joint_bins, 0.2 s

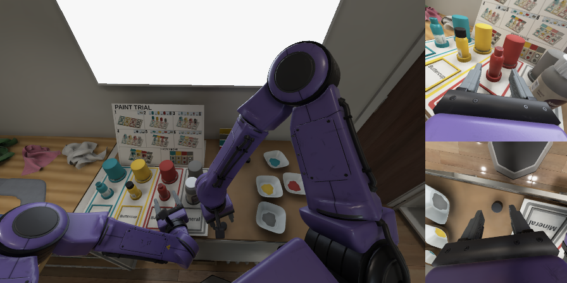R joints 135 13 25 134 -53 -43 95, 300 -172 65, -15 -14 -98, 15 97 -17, 56. L joints 89 -4 45 107 -124 -125 2, 470 -20 75, 97 0 -24, 0 -100 0, 61. Torso joints 765. Base. Camera 122 -39 684, 63 -33 -70, -47 -88 0

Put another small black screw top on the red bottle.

118 147 137 129 116 107 59 152 128 128 128 128 128 128 128 166 128 128 128 128
